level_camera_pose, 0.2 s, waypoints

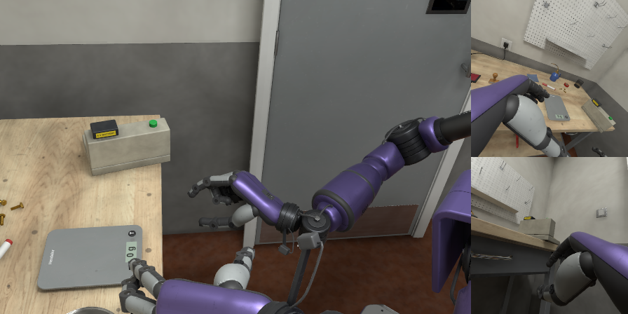R -51 1046 1049, -86 50 12, -36 -75 56, 37, tips 26 38 218, 30 128 220, 8 76 130, -17 70 115, -37 69 105. L -43 714 570, -12 49 86, 98 -7 17, 168, tips 26 19 216, 37 -182 218, 7 -183 219, -22 -184 213, -49 -181 180. Camera 1817, 3 63 78, 100 -5 0
R487762512414550512464425556037t500500500i500500500m500500500r500500500l500500500 L489678393488549586598493517168t500500500i500500500m500500500r500500500l500500500

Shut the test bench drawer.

done
